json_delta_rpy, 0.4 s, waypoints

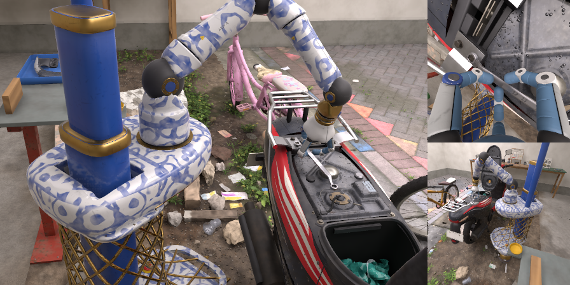R 390 -286 51, 18 31 -93, -49 -79 -36, 21, tips 0 -18 132, 17 9 132, -16 9 133. Base. Camera -671 -775 705, 68 55 -49, 64 -76 3

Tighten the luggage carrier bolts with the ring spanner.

{"arm": {"position": {"x": 0.0, "y": 0.0, "z": -0.5}, "grip": 0.10, "thumb": {"thumb_x": 0.0, "thumb_y": 1.8, "thumb_z": 0.2}, "index": {"index_x": -4.7, "index_y": -2.8, "index_z": -1.8}, "middle": {"middle_x": 5.6, "middle_y": -2.7, "middle_z": -2.1}}, "base": {"forward": -0.2, "left": 0.0, "turn_left": 0.0}}
